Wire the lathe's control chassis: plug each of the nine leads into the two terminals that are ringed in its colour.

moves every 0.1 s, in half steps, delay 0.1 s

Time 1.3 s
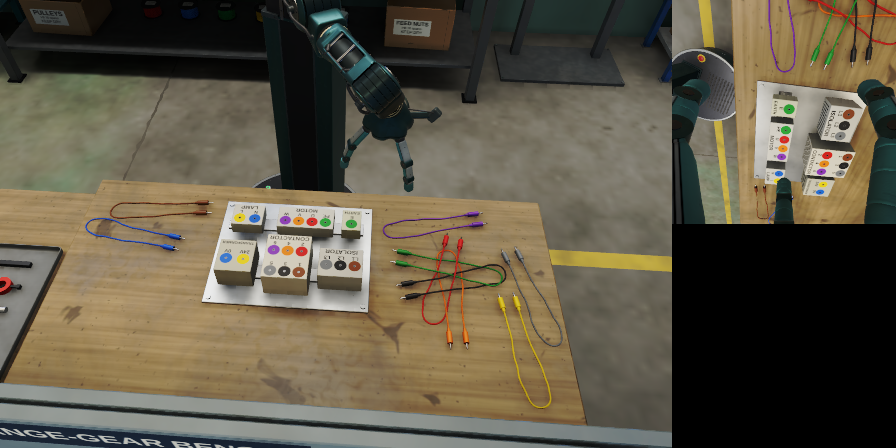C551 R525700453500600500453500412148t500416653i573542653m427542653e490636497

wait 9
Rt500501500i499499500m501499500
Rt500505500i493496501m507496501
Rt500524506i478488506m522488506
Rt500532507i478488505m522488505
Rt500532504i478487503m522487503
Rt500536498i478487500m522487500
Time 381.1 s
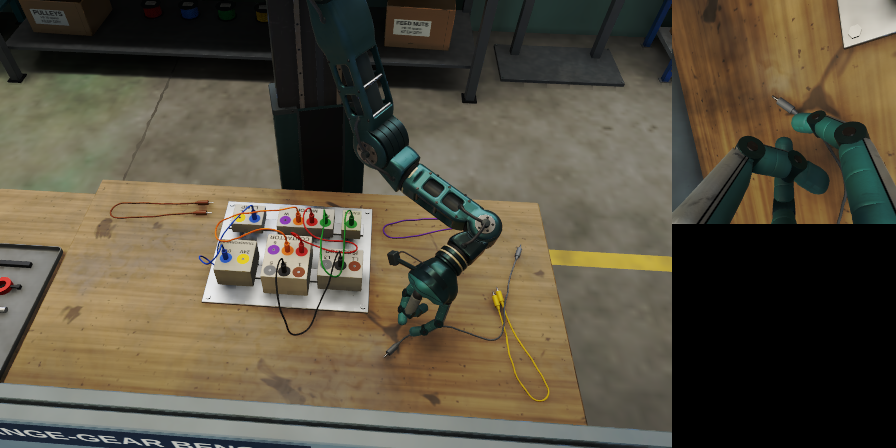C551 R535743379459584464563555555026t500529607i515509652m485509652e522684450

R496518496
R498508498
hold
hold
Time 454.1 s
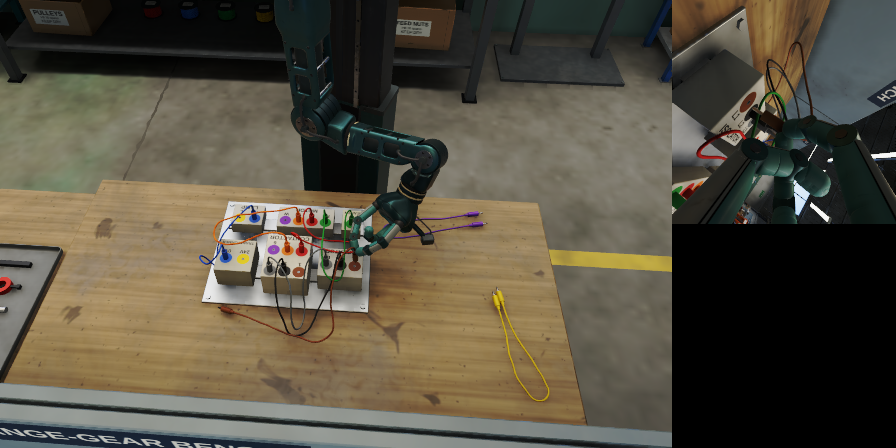C551 R511729417429537440471407478014t500529605i507504649m493504649e489690479

hold
hold
hold
hold
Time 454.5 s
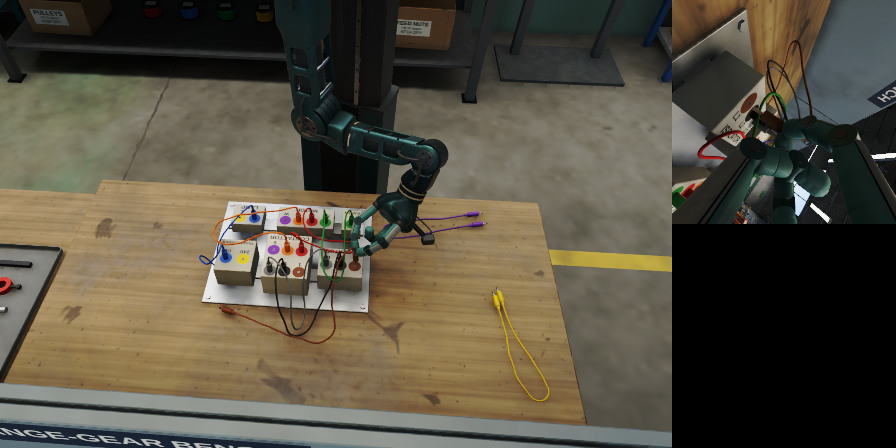C551 R512729417429537440470407478014t500529605i507504649m493504649e489690479

hold
hold
hold
hold
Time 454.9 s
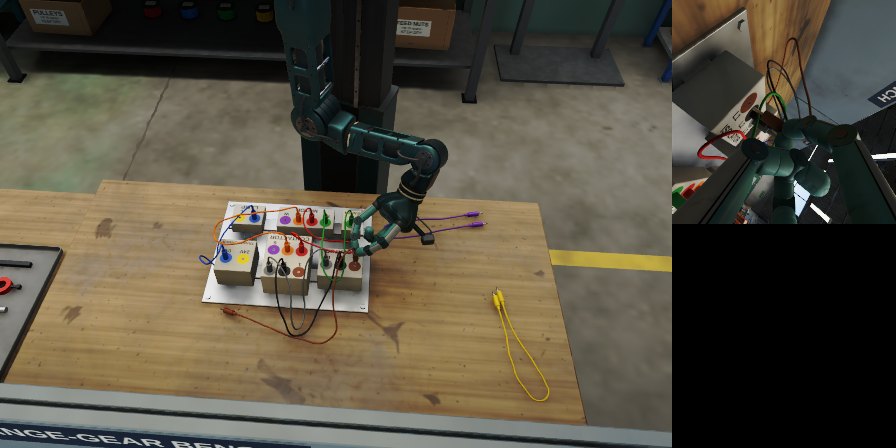C551 R512729417429537440470407478014t500529605i507504649m493504649e489690479

hold
hold
hold
hold
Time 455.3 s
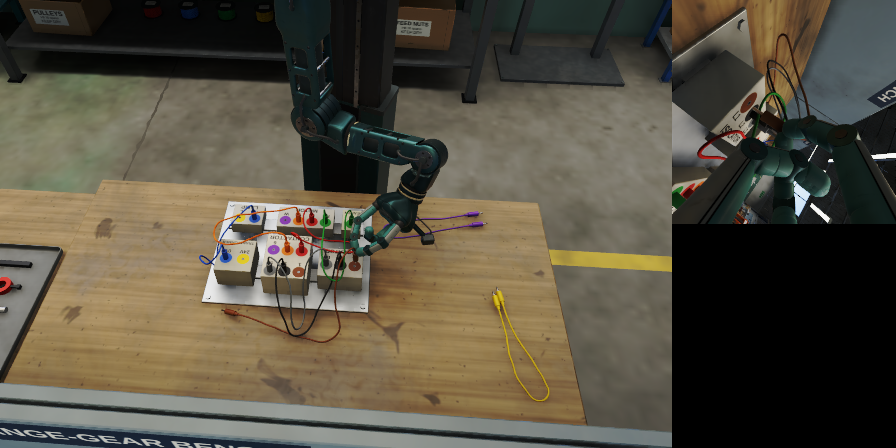C551 R511729417429537440470407478014t500529605i507504649m493504649e489690479

hold
hold
hold
hold
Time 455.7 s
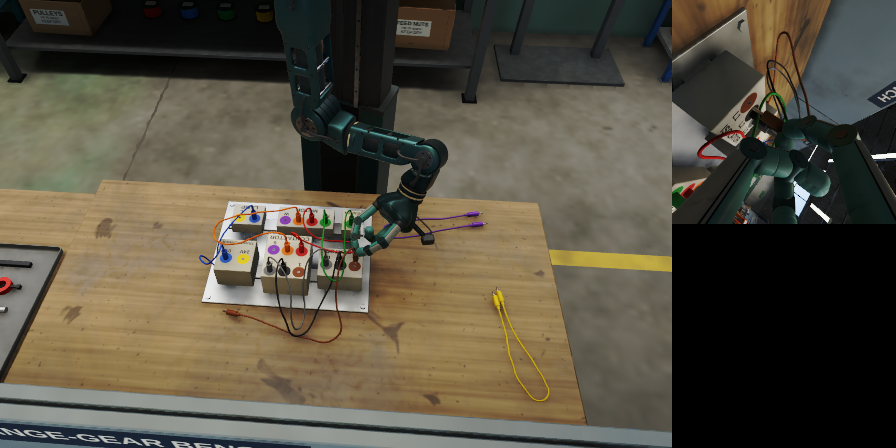C551 R512729417429537440470407478014t500529605i507504649m493504649e489690479

hold
hold
hold
hold
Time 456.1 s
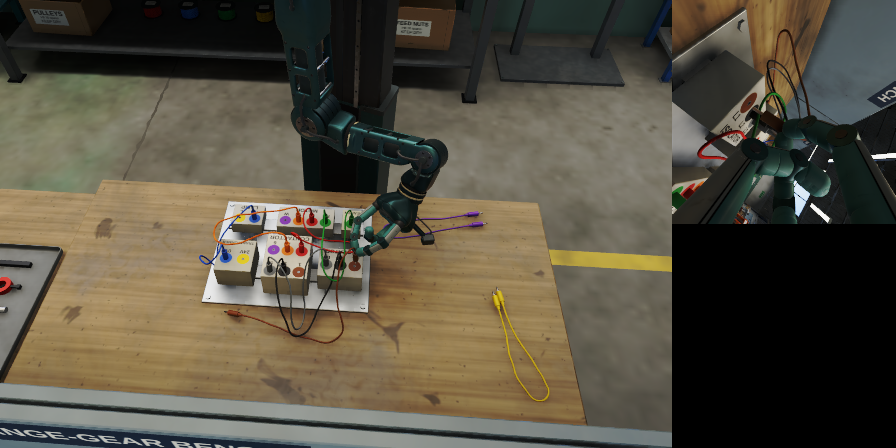C551 R512729417429537440470407478014t500529605i507504649m493504649e489690479

hold
hold
R500504500496502506500
R498508498491500511500
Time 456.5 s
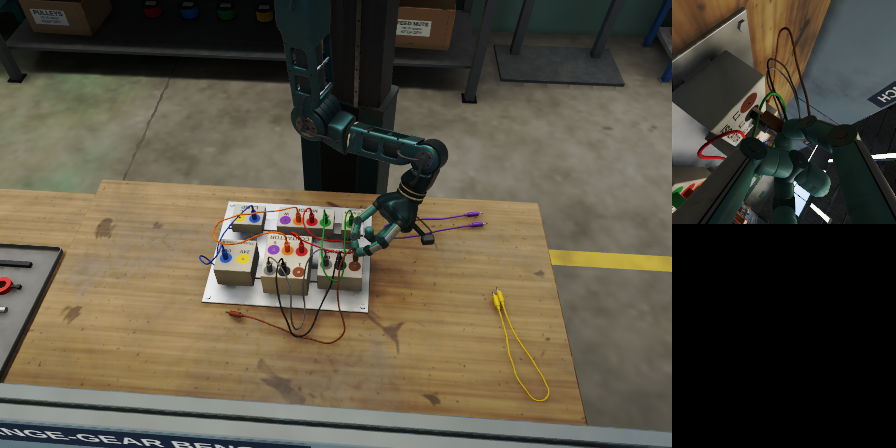C551 R511729417429536440471407478014t500529605i507504649m493504649e489690479

R500508498493500509500
R500508500
R500510500
R500514500
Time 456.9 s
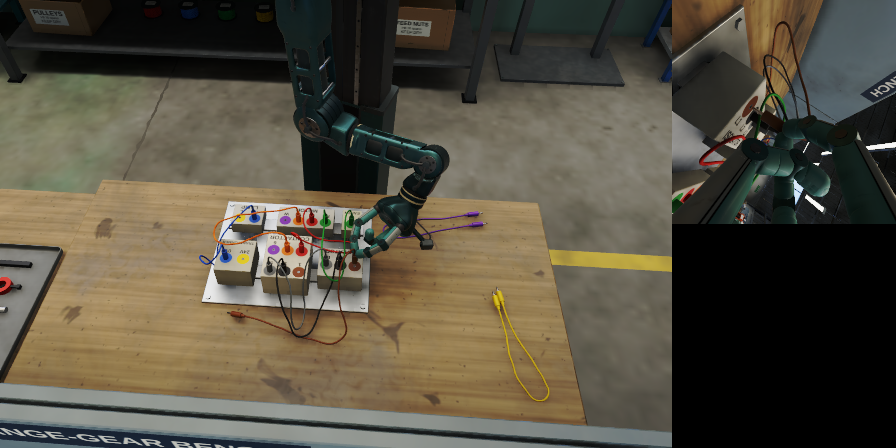C551 R511731416427530439475405482014t500529605i507504649m493504649e491690478

R500514500
R500512500
hold
R500504500t500500501
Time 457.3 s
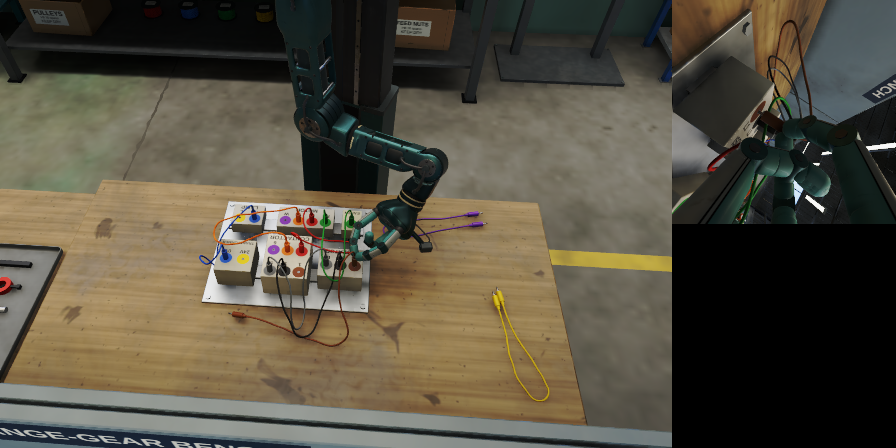C551 R511733416427530439476405482014t500529605i507504649m493504649e491690478

hold
Rt500500501
hold
Ri509505501m493504499
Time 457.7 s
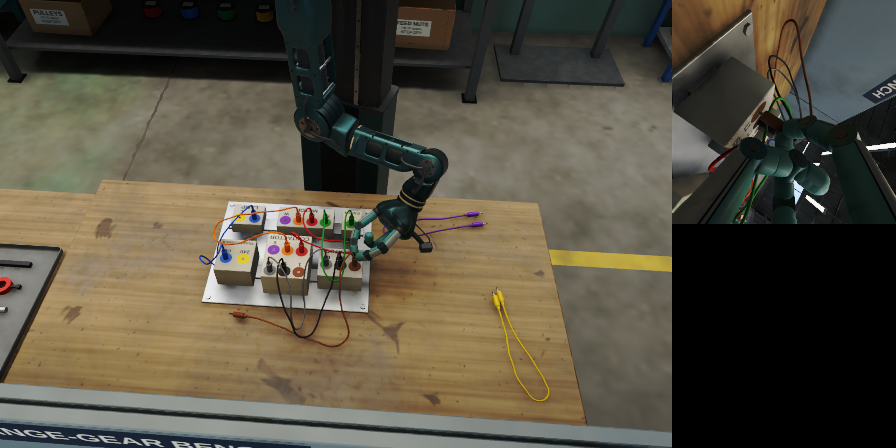C551 R511733416427530439475405482014t500529606i507504649m493504649e491690478

Rt500500499i509505500m491505499
Rt500500498i509505499m491505499
Ri506504502m495503502
Ri501501503m500500504
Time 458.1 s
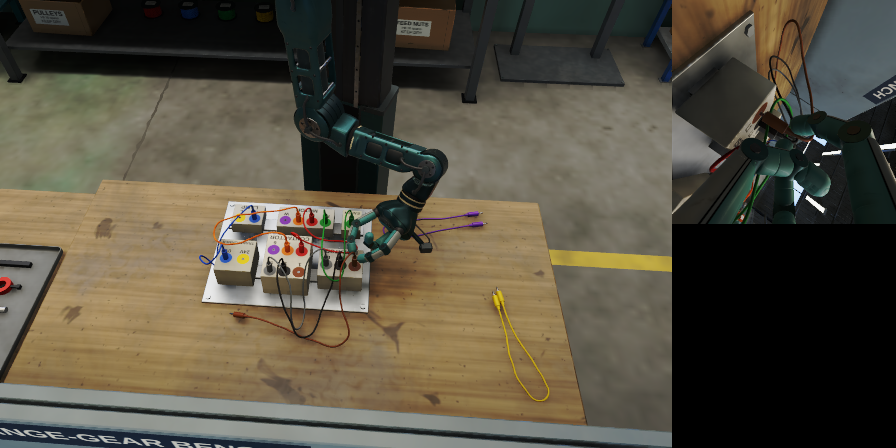C551 R511734416427530439475405482026t500530605i515509648m485509648e491690478

Rt500500501i498499503m503498503
Ri497498502m502499503
Rt500500502
hold
Rm501500500
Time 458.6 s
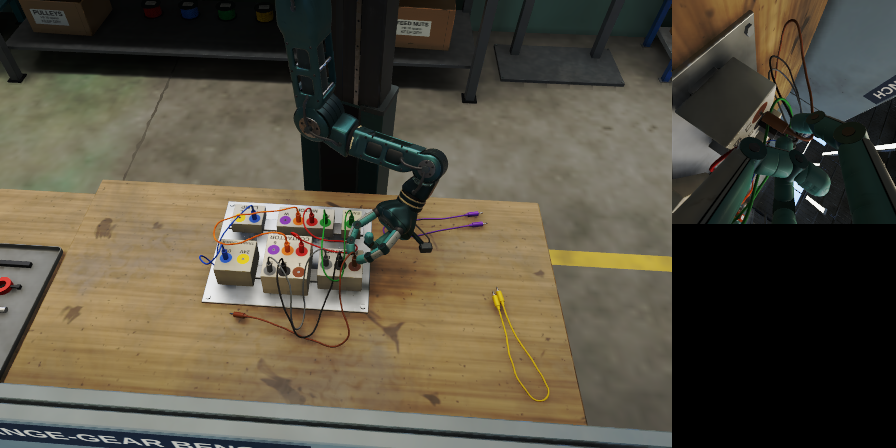C551 R511734416427531439475405482025t500530606i514508653m485508653e491690478

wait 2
R498498498
R498496496
R498496496
hold
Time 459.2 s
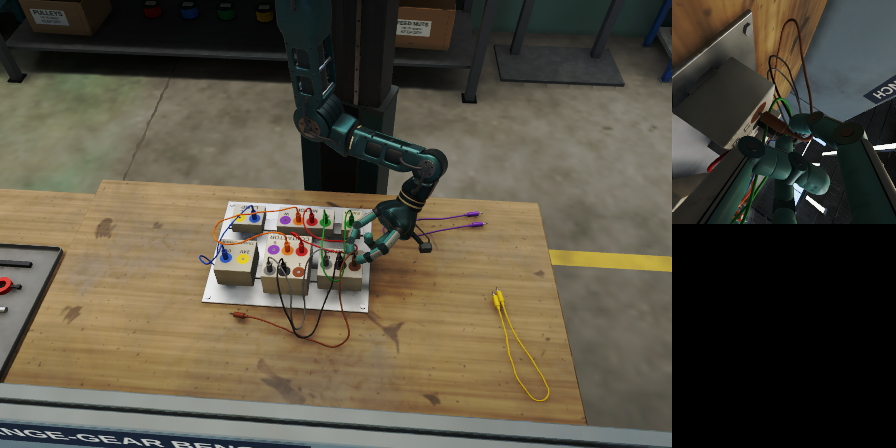C551 R511733416427531439475405482025t500530607i514508653m486508653e491690478

hold
hold
Ri483490490m517490490
Ri482490489m518490489
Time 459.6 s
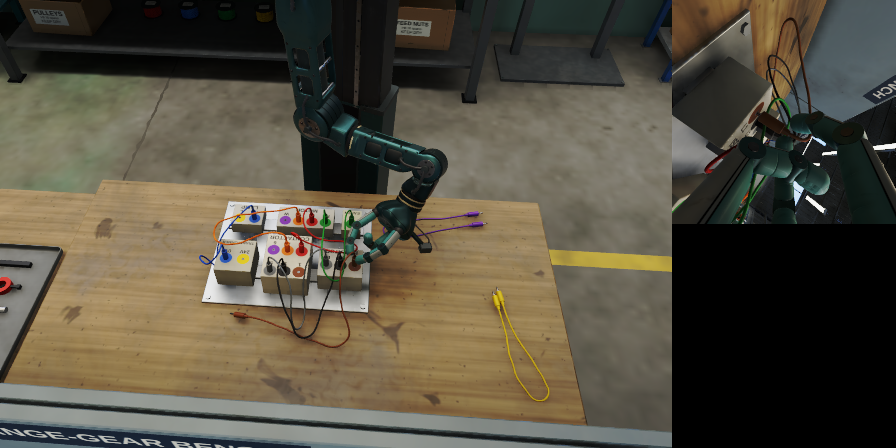C551 R511733416427531439475405482025t500530607i514508653m486508653e491690478

Ri482490488m517490488
Ri483490487m517490487
hold
Rt500500499
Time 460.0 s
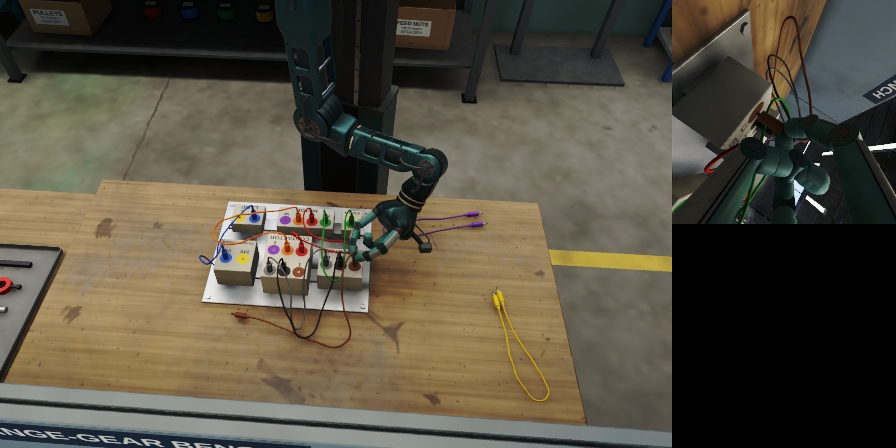C551 R511733416427530439475405482016t500530607i508505649m492505649e491690478

Rt500500498
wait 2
R500506500
R498512500
R498522500
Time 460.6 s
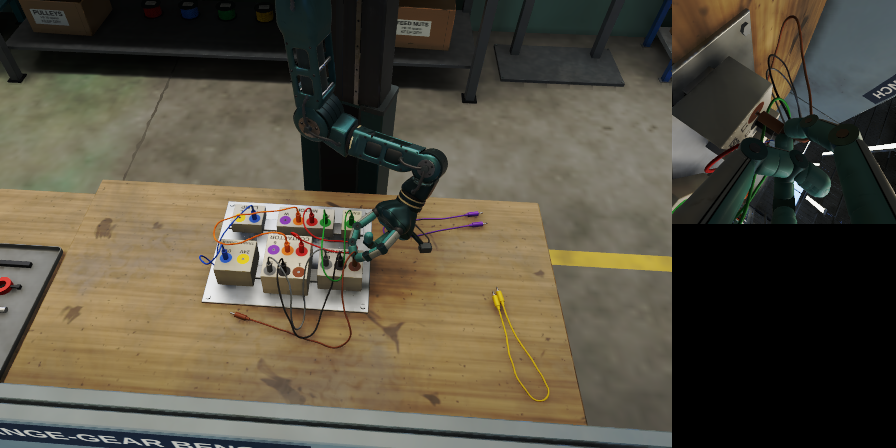C551 R511733416427530439475405482016t500530605i508505649m492505649e491690478

R498528500
R500524500
R500516500
R498506498
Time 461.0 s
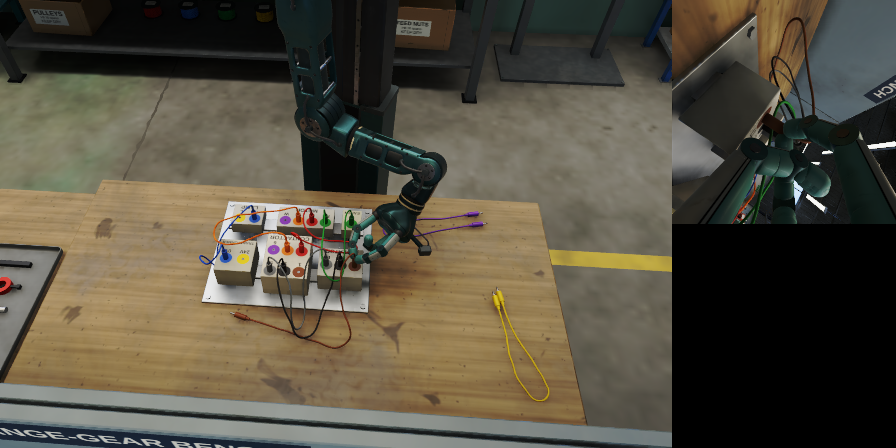C551 R511735416427529439476404484015t500529605i507504648m492505649e491690478

R498498498
R498498498
hold
hold
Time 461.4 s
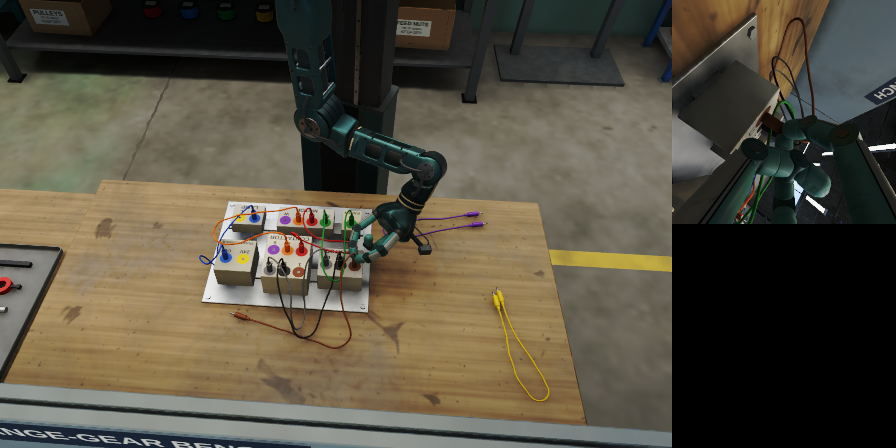C551 R511735416427530439475405482014t500530605i507504648m492504648e491690478

Rt500500501i510506500m490506500
Rt500500502i509505499m491505499
Ri509505499m491505499
Ri507504502m493504502
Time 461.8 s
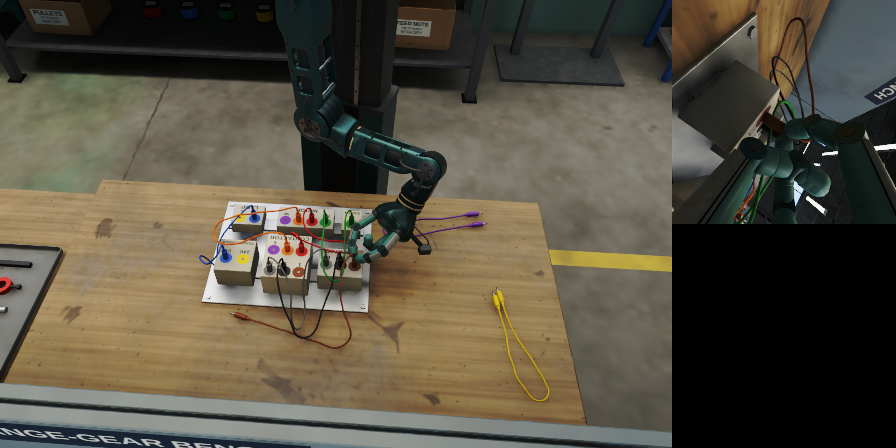C551 R511735416427530439475405482021t500530606i511507647m488507647e491690478

Ri501501504m499501504
Rt500500498i497498503m504498503
Ri496498503m504498503
Ri498499502
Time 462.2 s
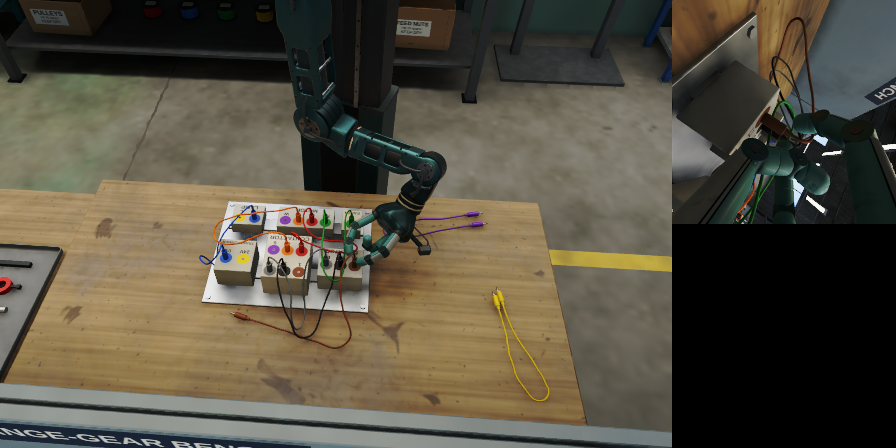C551 R511735416427530439475405482028t500530606i516509650m483510650e491690478

R500500500
Rt500500501
hold
Rt500500502
R502498502t500500501
R513490511
R527478520
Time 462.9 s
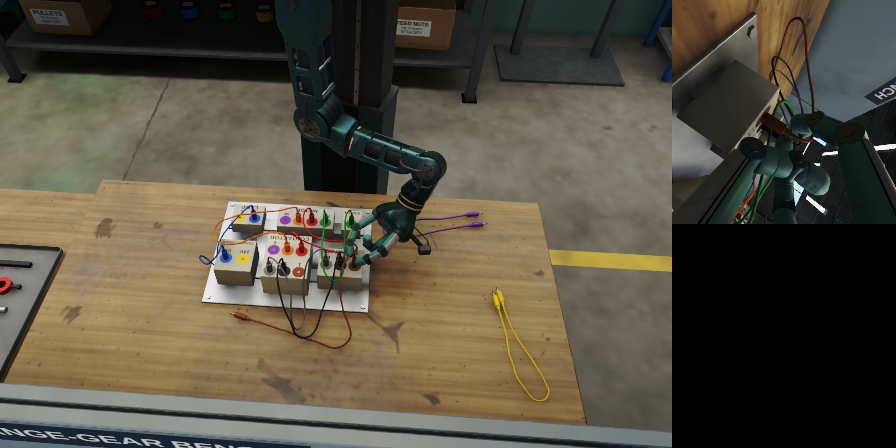C551 R511735416427530439475405482025t500530606i514508652m486508652e491690478

R538456529498496498500
R538432529498488496500
R518414501498472496500
R495410462498458500500
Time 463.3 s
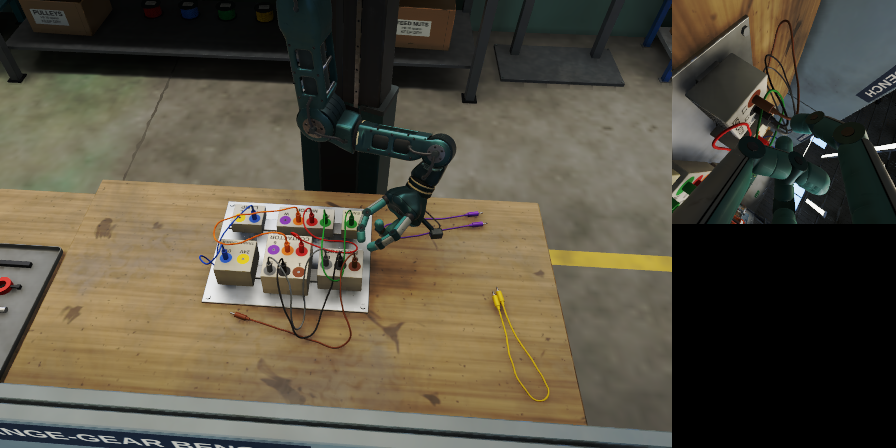C551 R518726421430531436474405482025t500530606i514508652m486508652e492690479

R479426421503450514500
R471452396510448529500
R462478384519450543500
R450492387528452550500
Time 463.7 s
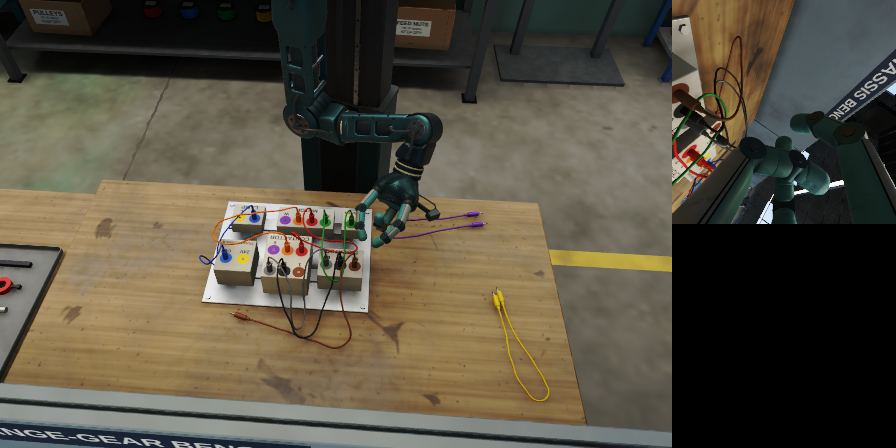C551 R516711407453529417490404472025t500530606i514508652m486508652e485690481

R433498402534452554500
R416500420538452554500
R403498436541454549500
R398498451545456547500
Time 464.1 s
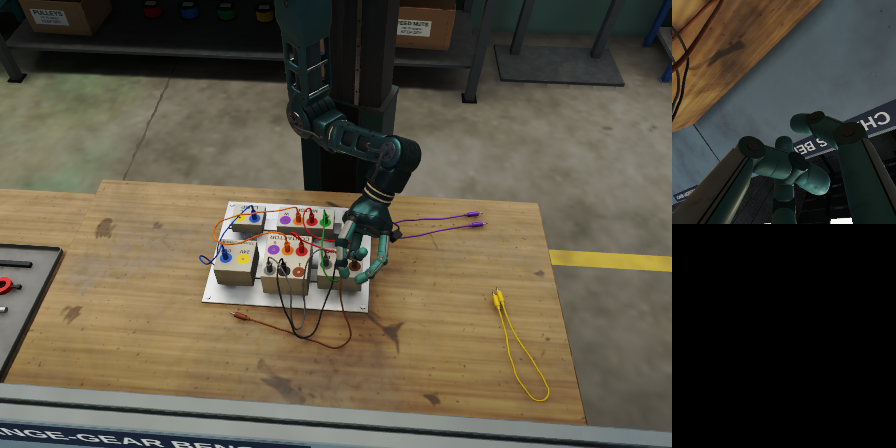C551 R504710386471535411536417456025t500530606i514508652m486508652e486690481

R395498463549460545500
R392498473553460544500
R389498492559462538500
R389498512562464534500
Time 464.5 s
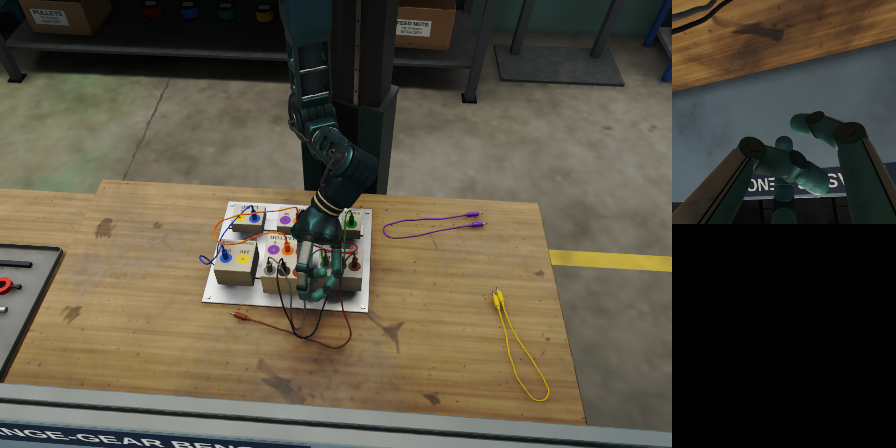C551 R483710378483557420572451450025t500530606i514508652m486508652e488690475

R388500536566468528500
R391506552569470519500
R400528557573476505500
R411554550574482493500
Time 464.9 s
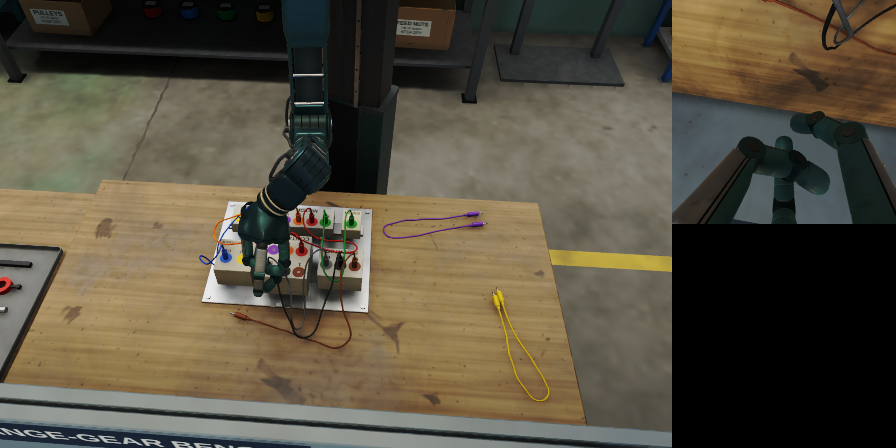C551 R461711385487586450590489458025t500530606i514508652m486508652e486689465

R434580535565490486500
R459598519553496484500
R483608509533500488500
R496608504516504495500
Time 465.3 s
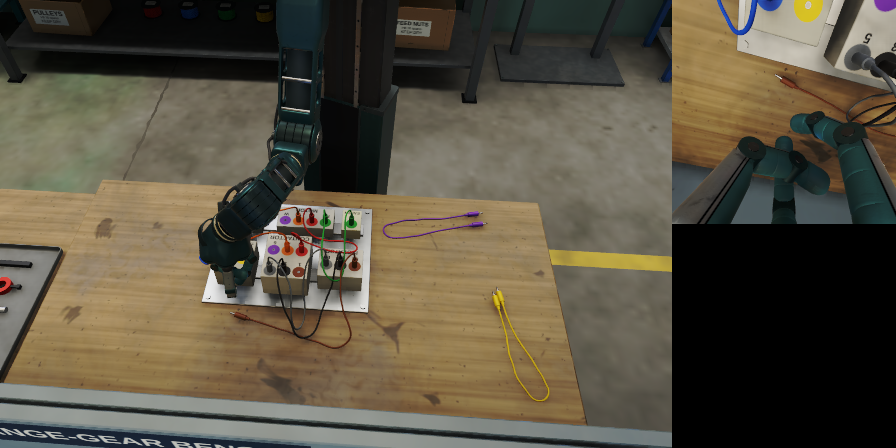C551 R447727393498600493593500464025t500530606i514508652m486508652e480685453

R500586502
R502558502
R500526500498500500500
R500510500
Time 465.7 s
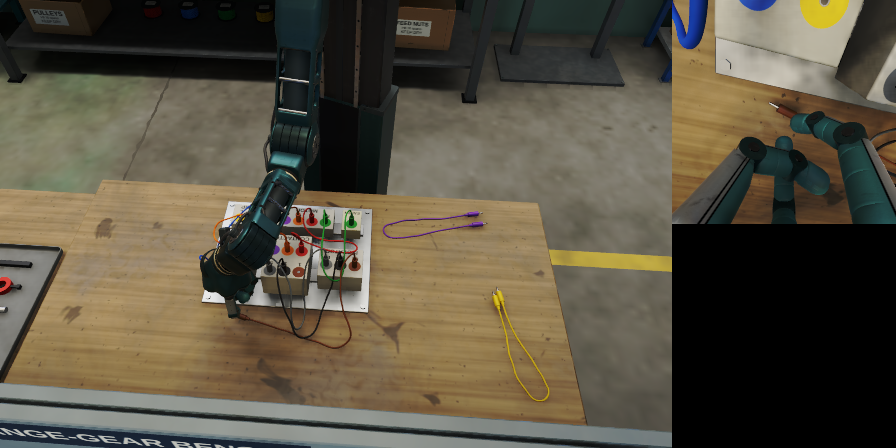C551 R446745394500600501593500463025t500530607i514508652m486508652e479684451

hold
hold
R502512500
R504524498
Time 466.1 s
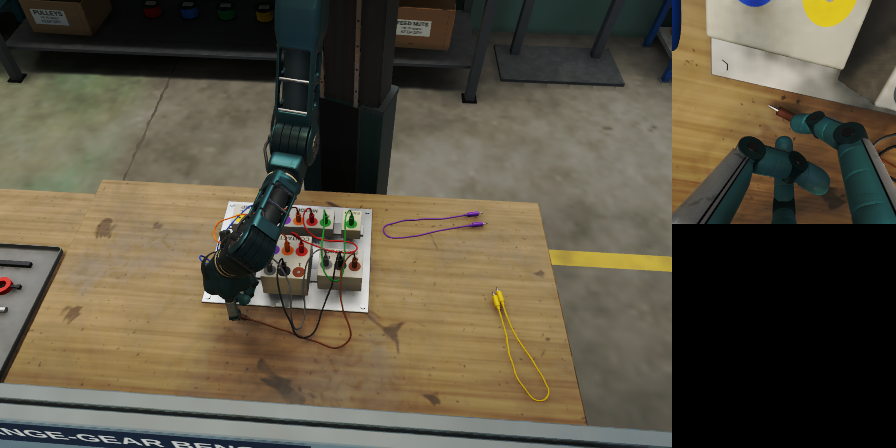C551 R446746394500600500593500463025t500530606i514508652m486508652e479684451

R502530498
R500528498
R498526498
R498520500
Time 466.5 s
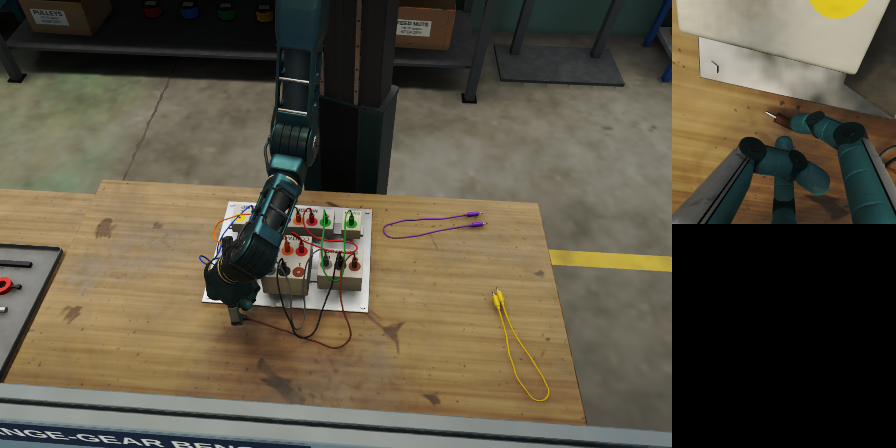C551 R447752394500600500593500463025t500530606i514508652m486508652e479684450

R498514502
R498508502
hold
hold
